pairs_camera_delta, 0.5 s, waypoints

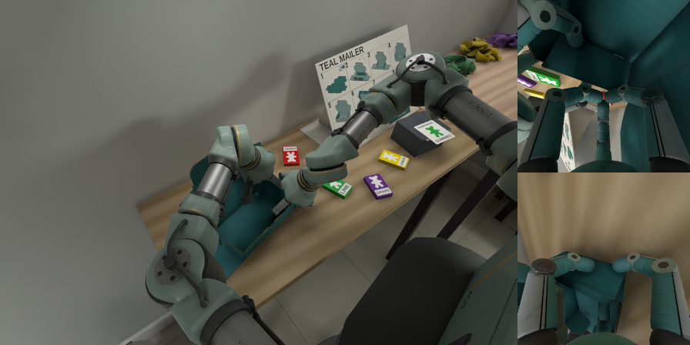R 70 80 818, -30 41 86, 29 90 -32, 30, tips 0 -23 133, 20 11 132, -20 12 133. L 32 11 812, 36 29 89, -89 39 23, 4, tips 0 10 133, 9 -5 133, -8 -6 132. Base. Camera 675, -4 -67 -74

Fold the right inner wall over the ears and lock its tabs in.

R: position x=+0 y=+0 z=+0 rotation rx=+0.1 ry=+0.0 rz=-0.2 grip=-15 thumb thumb_x=+0 thumb_y=+3 thumb_z=-1 index index_x=-1 index_y=+0 index_z=-1 middle middle_x=+5 middle_y=-3 middle_z=-3 | L: position x=-2 y=+7 z=+4 rotation rx=+0.0 ry=+0.0 rz=-0.1 grip=+1 thumb thumb_x=+0 thumb_y=+1 thumb_z=+1 index index_x=+0 index_y=+0 index_z=+0 middle middle_x=+1 middle_y=-1 middle_z=+0 | base forward=+0 left=+0 turn_left=+0.0
